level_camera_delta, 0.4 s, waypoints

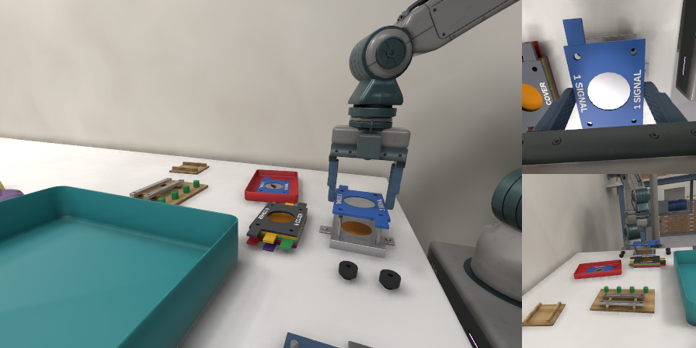R 176 155 404, 1 100 0, 95 -1 -32, 83. Base. Camera 231, 1 28 96, 100 -2 0

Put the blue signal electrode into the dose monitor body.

R501503501500499500495 B500500500
